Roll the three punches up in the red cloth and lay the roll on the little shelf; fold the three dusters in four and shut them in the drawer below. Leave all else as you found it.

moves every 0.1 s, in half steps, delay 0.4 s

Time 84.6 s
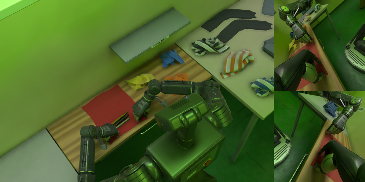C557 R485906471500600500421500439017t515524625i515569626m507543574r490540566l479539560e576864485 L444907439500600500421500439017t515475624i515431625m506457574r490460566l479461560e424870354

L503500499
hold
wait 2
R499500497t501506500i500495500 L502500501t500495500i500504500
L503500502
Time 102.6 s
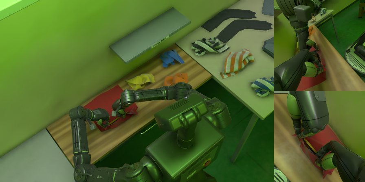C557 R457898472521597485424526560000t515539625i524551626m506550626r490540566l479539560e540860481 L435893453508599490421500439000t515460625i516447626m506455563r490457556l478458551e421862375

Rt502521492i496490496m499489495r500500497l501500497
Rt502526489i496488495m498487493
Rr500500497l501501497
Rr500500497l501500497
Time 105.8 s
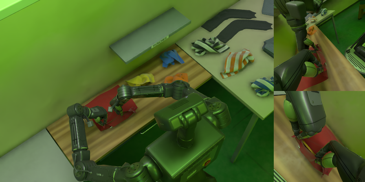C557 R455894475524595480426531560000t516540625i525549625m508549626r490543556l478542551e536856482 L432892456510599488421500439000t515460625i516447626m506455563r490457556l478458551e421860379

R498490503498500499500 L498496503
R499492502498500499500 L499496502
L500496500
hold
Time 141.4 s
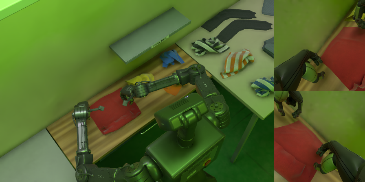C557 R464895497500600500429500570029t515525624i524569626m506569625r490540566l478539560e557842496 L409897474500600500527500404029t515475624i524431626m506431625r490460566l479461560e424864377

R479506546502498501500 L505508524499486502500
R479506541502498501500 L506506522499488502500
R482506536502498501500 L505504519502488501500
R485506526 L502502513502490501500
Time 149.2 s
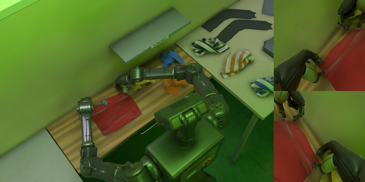C557 R457899515500600500411500545028t515525624i523568625m506569625r490541566l479539560e554840496 L412900482500600500522500402028t515475624i524432626m506431625r490460565l478461559e427864384

R499498497501470503500 L503498499503532502500
R499498497501470503500 L503498499503532502500
R499500497501468503500 L500498500503530499500
R499500497501468503500 L502500501503530499500
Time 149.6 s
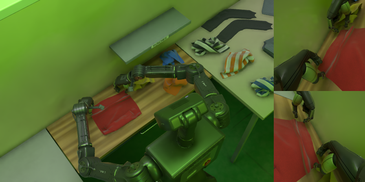C557 R456899515497600500403497523030t515525624i524569625m506569625r490541566l479539560e555840496 L412900482501600502499502400030t515475624i523431626m506431625r490460566l479461560e426862384

R501498498501470503500 L503500499503530499500
R501498498501474503500 L503498499503526499500
R502500497500480500500 L503498499502520501500
R501500498500484500500 L504498497502516501500
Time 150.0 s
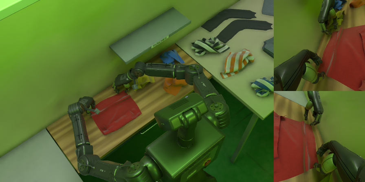C557 R456900515496600499400496501030t515525624i524569625m506569625r490541566l479539560e553842495 L412901482501600504476504403030t515475624i523431626m506431625r490460566l479461560e425860386

R499496497502490501500 L501498498500510500500
hold
R503496499500500500500 L501498498500500500500
R503498499
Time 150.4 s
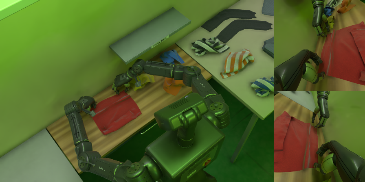C557 R456900515495600499401495485030t515525624i524569625m506569625r490541566l479539560e551843494 L413901483502600505460505408030t515475624i523431626m506431625r490460566l479461560e426858389

hold
R501504498 L503504499
R503510499 L501512503
R503516499 L501516507
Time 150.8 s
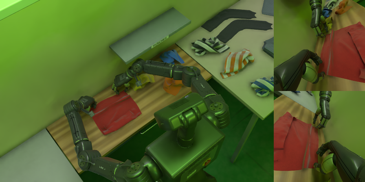C557 R456900515495600499402495483030t515525624i524569625m506569625r490541566l479539560e550843494 L412901483502600505459505409030t515475624i523431626m506431625r490460566l479461560e426858390

R503516499 L501516507
R502516497 L501516507
R502516497 L501516507
R503512499 L501510503
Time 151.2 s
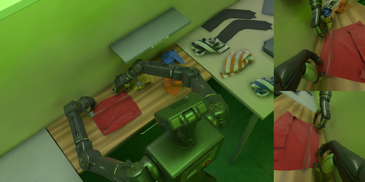C557 R456902515495600499402495483030t515525624i524569625m506569625r490541566l479539560e550845493 L412903484502600505459505409030t515475624i523431626m506431625r490460566l479461560e427858391

R503504499
hold
L500500500t500500501
Rt499499501
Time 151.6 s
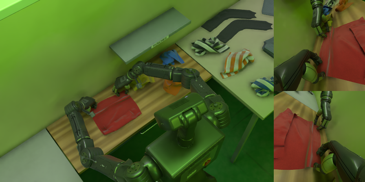C557 R456905515495600499402495483030t516525624i524569625m506569625r490541566l479539560e549846492 L412907485502600505459505409030t515476624i523431626m506431625r490460566l479461560e428858394

Rt499501501i500498500m500497500 Lt499499501i500504500m500502501
R501504498t499504500i500495500m500495500 Lt499495500i500506500m500504500
R499506497t499505500m500495500 L502502501t499494500i500506500m500505500
R497506496t499506500i500495500m500495500 L503502504t499494500i500507500m500506500
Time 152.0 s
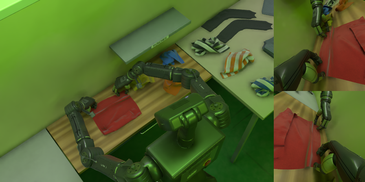C557 R456905515495600499402495483029t516525624i524569625m506569625r490541566l479539560e549846492 L412907485502600505459505409030t516475624i523431626m506431625r490460566l479461560e428857394

R497504498i500495500m500495500 Lt500494500i500506500m500505500
R497504498t500505500i500495500m500495500 L503502502t500494500i500507500m500505500
Rt500505500i500495500m500494500 L503502502t500493500i500507500m500505500
R499504497t500506500i500495500m500494500 L503502502t500493499i500507499m500505500
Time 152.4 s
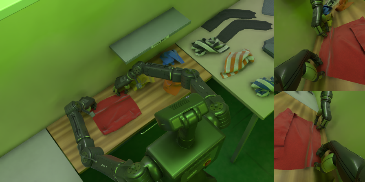C557 R455905515495600499402495483020t515529625i524564625m506564626r490541566l479539560e549846492 L412907486502600505459505409019t515471625i523438626m506436625r490460566l479461560e428857395

R497504496t500506500i500495500m500494500 L503502502t500493499i500507499m500505500
R497504496t500506500i500494500m500494500 L503502502t500493500i500506499m500505500
R497504496t500506500i500494500m500494500 L503500504t500495500i500505499m500505500
Rt500506500i500494500m500494500 Lt500493500m500506500
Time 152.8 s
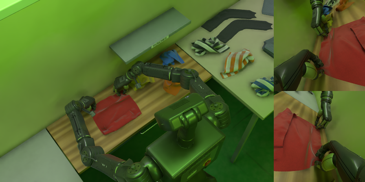C557 R455905515495600499402495483008t515534625i524558626m506556626r490541566l479539560e548846492 L412907486502600505459505409005t515465625i524447626m506443626r490460566l479461560e429857395

Rt500507499i500494498 Lt500492499m500506500
Rt501506498i499496499m500497498 Lm500501499
Rt501515495i498494498m499492496r500500498l500500498 Lt502485495i498507497m500507496r500500498l500500499
Rt502523491i497491496m498488493r500500497 Lt503477492i496510496m499510495r500500497l501500497
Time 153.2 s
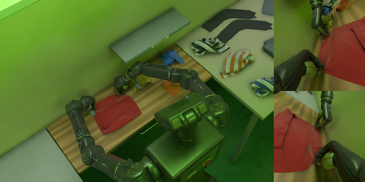C557 R454905515495600499402495483000t515539625i524552626m506550627r490541566l479539560e547846492 L413907487502600505459505409000t515461626i524451625m506449626r490460566l479461560e429856396

Rt503527489i496489495m498487493l501500497 Lt503475490i496511495m499512494r500500497
Ri496489495r500500497 Lr500500497l501499497
Rr500500497l501501498 Lr500500497
Rl501500498 Lt503483492i495508496r500500497l500500498
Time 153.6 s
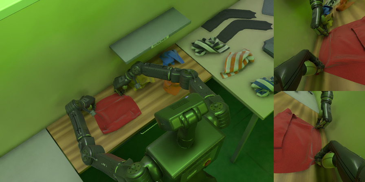C557 R454905515495600499402495483000t515539625i524549625m507549626r490541564l478539558e547846492 L413907487502600505459505409000t515456625i524453625m506451626r490460565l479461558e429857396

Rr500500497l500500498 Lr500500497l500500498
Rl500500498 Ll500500498
Rr500501497l500500498 Lr500499497l500499498
R505500496l500501498 L503492495m501502499l500499498
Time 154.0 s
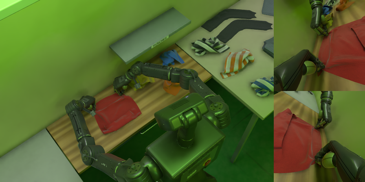C557 R454905515495600499402494483000t514540625i523549625m507549626r490541561l479540556e547846492 L413907487502600505459505409000t515448623i526454624m504458622r490460561l479460555e429857396

R507490492r500501498l500501498e505490507 L505482491r500499498l500499498
R511478488 L509474484t502487494i495509496r500499499
R516470484r499501499l500501499 L514470478r500499499
R520474477l500501499 L518472471r500499499
R522480473r499501499 L522480469r499499499e485508466
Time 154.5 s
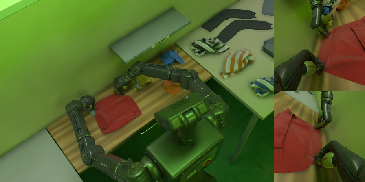C557 R454905514495600499402495483000t514540625i523549625m507549626r490541557l479540553e548845492 L413906487502600505459505409000t516446622i525454624m505459621r490459557l478459552e428857394

R524486470 L524486465t499510502i499498500m501490504r500500501l501500501
R528490467 L525492464r500501505l501502504
R529490466 L525490464t499510502r500502507l501502506
R526488466 L527488465t500503501i499502500m501493504r500501504l500501503
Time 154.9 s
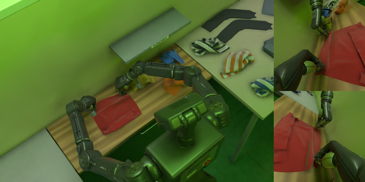C557 R457900511495600499402495483000t515541625i523549625m507547626r490542556l478542551e555843495 L416901482502600505459505409000t516446622i525452625m505460621r490458556l478458551e425860387

R525484468 L527486465t499506502i500500501m500492506r500499499l500499499
R524482470 L526484466t499508502i501499501m500491506r500499499l500500499
R523478472 L525482468t498509502i501499500m499491506r500500501l500500501
R523476472 L524478470t498509502i501498501m499490506r500501503l500501503
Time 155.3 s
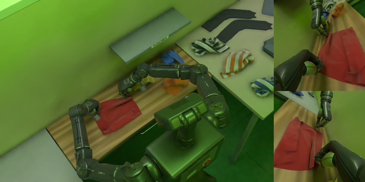C557 R463898504495600499402495483000t515541625i523549625m507547626r489543556l478542551e563842497 L421899475502600505459505409000t515447621i524451625m505459620r490459562l479460556e423863378

R523476472e522482506 L523478467t498507501i501498501m499491506
R521476471 L525478468i501498501r500500501l501500501
R523480472 L525480468t497506501m498491506r500500499l501500499
R524484470 L525482468t497506501
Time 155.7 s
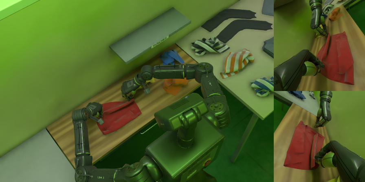C557 R468895498495600499402495483000t515541625i523549625m507547626r489543556l478542551e569840497 L426896468502600505459505409000t515448621i525452625m505460620r490459562l478460556e422864371

R524486470 L525486468i502498501r500500498l500500498
R524488470 L526490466t497506501l500499499
R525490468 L526490466t496506501m497490506l500499499
R525490468 L527490465r500499499
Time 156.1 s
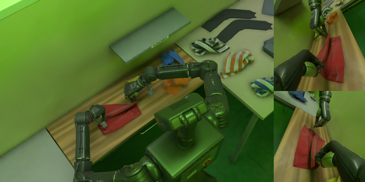C557 R472890492495600499402495483000t515541625i523549625m507547626r489543556l478542551e574838498 L431892461502600505459506409000t515448620i525452625m505461620r490459563l479461557e421864365

R525490468 L526490466i502497501
R523492472 L521492471t496506501
R518496476 L518494476i502496501
R513498482 L515496481
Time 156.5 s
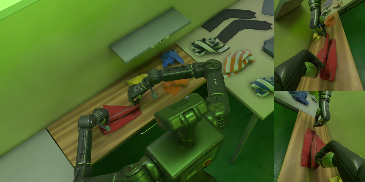C557 R477888485495600499402495483000t515541625i523549625m507547626r489543556l478542551e579837498 L437890454502600505459505409000t515449619i526452625m505462620r490459561l479460555e420864359

R510498487 L510498487
hold
Lt496506502
hold
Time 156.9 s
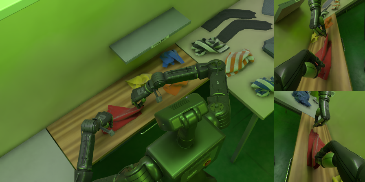C557 R481887480495600499402495483000t515541625i523549625m507547626r489543556l478542551e582837498 L441888449502600505459505409000t515449618i527451625m504458622r490458561l479460555e420864354

hold
L497498514500504500500t496504501i502497501
L494498531500510500500t496511503i502492502m499491503r500501501l500501501
L491498545500514500500t496523504i503483503m499483504r500501503l500500502
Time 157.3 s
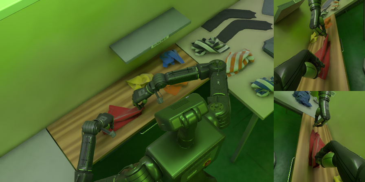C557 R482887479495600499402495483000t515541625i523550625m506546625r489543556l478542551e582837498 L442888448502600505459505409000t514449618i527451625m503455624r490458561l479460555e420864354

L489498556500518500500t496529503i501479503m499479503r500501505l500500502
L490498559500518500500t499521501i501482502m500483500l500500502
L494498556502518501500t501510501i500489500
L496500555502516501500t502503501i500492499m501495498l500500501
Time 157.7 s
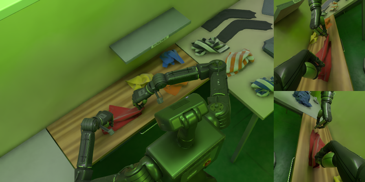C557 R482887479495600499402495483000t515541625i523550625m506546625r489543556l478542551e582837498 L441888454503600505453505412000t512459620i528445627m502446627r490459562l478460556e420864361

L499504555502514501500t502500502i499496499m502498499l500500501
L503508557502514501500i498495498
L504514555502514501500t501499501i498496499m502500500
L506520554500514500500t501499500i498500498l501501501
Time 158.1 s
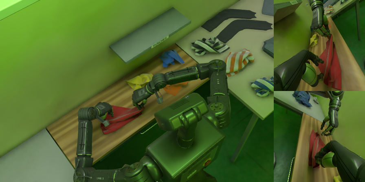C557 R482887479495600499402495483000t515541625i523550625m506546625r489543556l478542551e582837498 L439889466503600504442505419034t512479622i528431629m502430627r490460566l478460558e422862375

L509522553500514500500t501499500m502500499
L509522549502512501500t501500501
L509522542501510503500t501500501
L507518532501508503500t501500501i499500499
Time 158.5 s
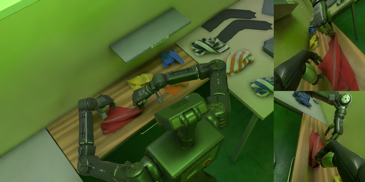C557 R482887479495600499402495483000t515541625i523550625m506546625r489543556l478542551e582837498 L439892479504600504434505425036t513478623i525427627m505429626r490460566l478460559e426860388

L508512523502506501500
hold
L502500501
hold
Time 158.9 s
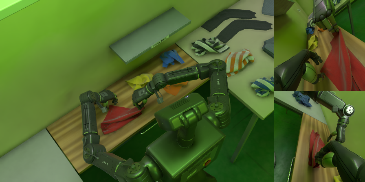C557 R482887479495600499402495483000t515541625i523550625m506546625r489543556l478542551e582837498 L441897488504600503428505431034t514478624i524429626m506429625r490460566l479461560e432856399

hold
L500502496
L500508496
L499514493
L500518491500502500500
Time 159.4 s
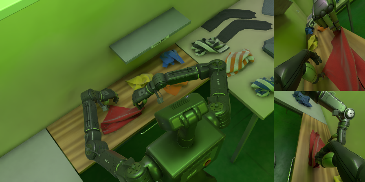C557 R482887479495600499402495483000t515541625i523550625m506546625r489543556l478542551e582837498 L441898490504600504427505432034t514478624i524429625m506429625r490460566l479461560e433856401

L500520491
L501520494
L499518493
L499514493499500502500
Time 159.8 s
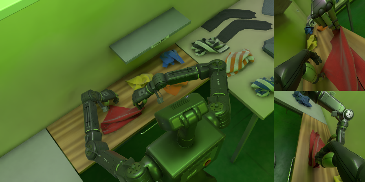C557 R482887479495600499402495483000t515541625i523550625m506546625r489543556l478542551e582837498 L441901489504600504427505432034t514478624i524429625m506429625r490460566l479461560e433857400

L501510494
L500506496
L500502496
Lt501500500
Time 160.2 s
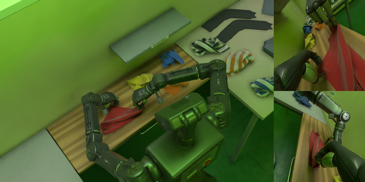C557 R482887479495600499402495483000t515541625i523550625m506546625r489543556l478542551e582837498 L441906488504600503426505432034t514478624i524429625m506429625r490460566l479461560e434859400

Lt501500500
L501500498
Lt501495500i500504500m500504500
hold
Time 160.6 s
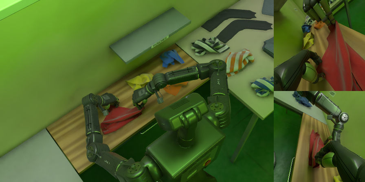C557 R482887479495600499402495483000t515541625i523550625m506546625r489543556l478542551e582837498 L441907488503600503426504432034t514478624i524429625m506429625r490460566l479461560e434859400

Li500504500m500504500
Lt500495500i500504500m500505500
Li500504500
Lt500496500i500504500m500505500
Lt500496500i500504500m500505500
Lt500495500i500504500m500505500
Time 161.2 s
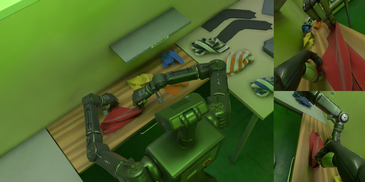C557 R482887479495600499402495483000t515541625i523550625m506546625r489543556l478542551e582837498 L441907488503600503426504432024t515473624i524434625m506434625r490460566l479461560e434859400

Lt500495500i500504500m500505500
Lt500495500i500504500m500505500
Lt500495500i500504500m500505500
Lt500495500i500504500m500505500
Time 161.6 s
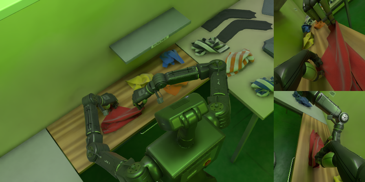C557 R482887479495600499402495483000t515541625i523550625m506546625r489543556l478542551e582837498 L441907488503600503426504432014t515468625i524439625m506440625r490460566l479461560e434859400

Lt500495500i500504500m500505500
Lt500494500i500505500m500505500
Lt500494500i500505500m500505500
Lt500494500i500505500
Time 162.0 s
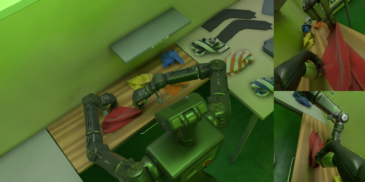C557 R482887479495600499402495483000t515541625i523550625m506546625r489543556l478542551e582837498 L441907488503600503426504432003t515463625i524444625m506447625r490460566l479461560e434859400

Lt500494499i500505499
Lt500495498i499502499m500502499
Lt501489496i498505498m500505497r500500498l500500498
Lt501485495i498507498m499507497r500500497l500500497
